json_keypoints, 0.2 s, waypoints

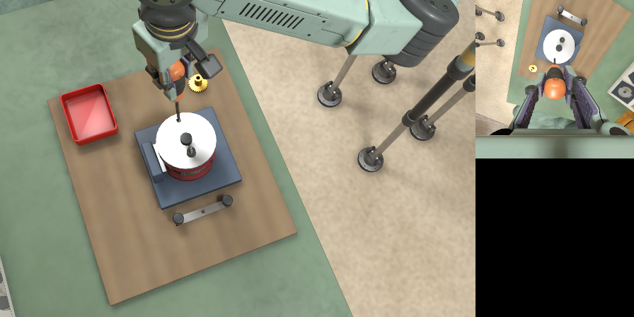R 813 39 1075, 0 -1 -100, 97 26 0, 31. Base. Camera 941 377 1752, -21 -25 -95, -88 48 7
{"arm": {"points": [812.9, 39.6, 1195.1, 788.8, 32.4, 1075.0, 838.1, 45.6, 1075.2]}, "base": [0.0, 0.0, 0.000]}

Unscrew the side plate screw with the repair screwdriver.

{"arm": {"points": [812.3, 37.8, 1192.1, 805.4, 30.6, 1072.1, 819.5, 44.9, 1072.1]}, "base": [0.1, 0.2, 0.000]}
